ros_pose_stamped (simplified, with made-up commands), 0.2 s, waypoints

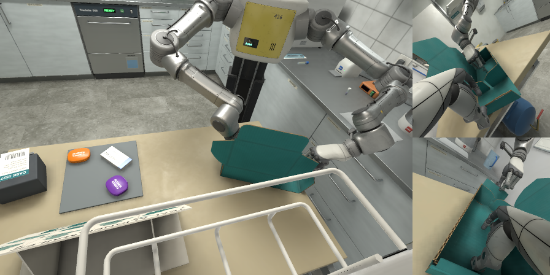R 625 5 17, 0 0 -100, 11 99 0, 46, tips 12 8 133, 16 93 134, 7 47 80, -11 44 71. L 640 245 72, 12 -13 -98, -10 98 -15, 15, tips 16 -29 121, 18 -73 124, 6 -47 80, -11 -44 71. Base. Camera 1180 -131 686, -70 -3 -72, -16 98 12
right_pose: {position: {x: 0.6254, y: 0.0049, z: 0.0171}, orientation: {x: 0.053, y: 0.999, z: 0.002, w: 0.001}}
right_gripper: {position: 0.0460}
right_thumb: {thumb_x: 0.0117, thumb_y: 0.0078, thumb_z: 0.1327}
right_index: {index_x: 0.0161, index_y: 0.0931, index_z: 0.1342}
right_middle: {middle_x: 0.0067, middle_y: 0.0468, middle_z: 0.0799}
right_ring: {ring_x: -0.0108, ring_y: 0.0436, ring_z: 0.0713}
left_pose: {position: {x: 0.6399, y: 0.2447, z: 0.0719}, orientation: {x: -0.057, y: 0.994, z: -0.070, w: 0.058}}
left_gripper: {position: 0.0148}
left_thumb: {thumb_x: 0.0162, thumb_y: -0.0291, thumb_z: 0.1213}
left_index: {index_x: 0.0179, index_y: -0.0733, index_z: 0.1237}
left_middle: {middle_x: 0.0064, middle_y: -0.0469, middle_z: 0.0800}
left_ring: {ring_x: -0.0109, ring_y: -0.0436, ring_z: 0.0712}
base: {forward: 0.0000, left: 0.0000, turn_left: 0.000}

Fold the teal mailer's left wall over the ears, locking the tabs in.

right_pose: {position: {x: 0.6257, y: 0.0036, z: -0.0021}, orientation: {x: 0.055, y: 0.998, z: -0.001, w: -0.003}}
right_gripper: {position: 0.0431}
right_thumb: {thumb_x: 0.0125, thumb_y: 0.0140, thumb_z: 0.1331}
right_index: {index_x: 0.0143, index_y: 0.1004, index_z: 0.1339}
right_middle: {middle_x: 0.0067, middle_y: 0.0466, middle_z: 0.0791}
right_ring: {ring_x: -0.0108, ring_y: 0.0436, ring_z: 0.0714}
left_pose: {position: {x: 0.6419, y: 0.2136, z: 0.0688}, orientation: {x: -0.056, y: 0.994, z: -0.073, w: 0.056}}
left_gripper: {position: 0.0075}
left_thumb: {thumb_x: 0.0172, thumb_y: -0.0365, thumb_z: 0.1205}
left_index: {index_x: 0.0179, index_y: -0.0732, index_z: 0.1236}
left_middle: {middle_x: 0.0064, middle_y: -0.0469, middle_z: 0.0796}
left_ring: {ring_x: -0.0109, ring_y: -0.0436, ring_z: 0.0708}
base: {forward: 0.0001, left: -0.0001, turn_left: 0.000}
